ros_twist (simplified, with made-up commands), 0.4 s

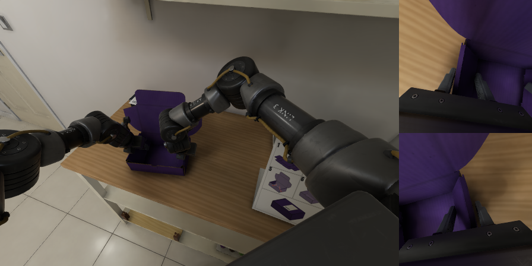R 599 -173 37, 40 -22 -89, -54 -84 -4, 45. L 705 1 40, 35 -29 -89, -54 -84 7, 45. Base. Head -24 46. Camera 124 -33 671, 64 -28 -72, -40 -91 0

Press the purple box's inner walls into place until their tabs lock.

right_twist: {linear: {x: 0.001, y: 0.000, z: 0.000}, angular: {x: 0.01, y: 0.00, z: 0.01}}
right_gripper: {position: 0.045}
left_twist: {linear: {x: 0.001, y: 0.003, z: -0.002}, angular: {x: 0.05, y: -0.04, z: 0.01}}
left_gripper: {position: 0.045}
cmd_vel: {linear: {x: 0.000, y: 0.000}, angular: {z: 0.000}}
head: {pan: 0.00, tilt: 0.00}
